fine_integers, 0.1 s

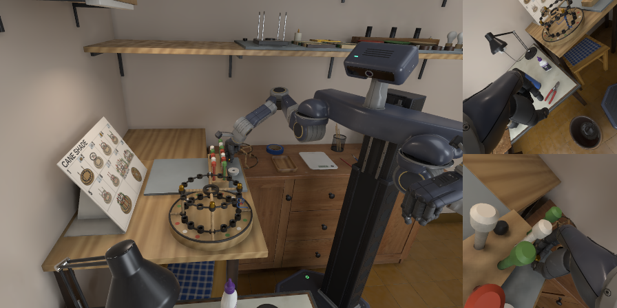R 267 -507 31, 0 0 -100, -22 -97 0, 8, tips 15 33 125, 24 57 126, 7 56 126, -10 40 64, -21 40 58. L 248 298 232, 0 -1 -100, -82 57 0, 7, tips 15 -31 125, 15 -62 125, 6 -44 74, -10 -41 66, -21 -39 59. Base. Camera 892 497 639, -48 -76 -44, -85 52 3
26672,-50746,3136,-31207,3532,-29,797,1519,3345,12451,2397,5705,12579,659,5578,12583,-988,4046,6428,-2111,3963,5802,24821,29844,23151,14492,-27837,73,688,1498,-3109,12451,1527,-6230,12537,650,-4365,7437,-1020,-4054,6583,-2147,-3874,5918,0,0,0

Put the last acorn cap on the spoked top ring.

27047,-50438,6332,-31265,3119,-24,0,1586,4356,12118,2301,5102,12384,548,4891,12288,-988,4044,6136,-2100,3959,5641,24808,29846,23157,14490,-27832,81,669,1502,-3158,12487,1476,-6261,12538,645,-4368,7450,-1034,-4085,6560,-2118,-3875,5916,-4,2,0
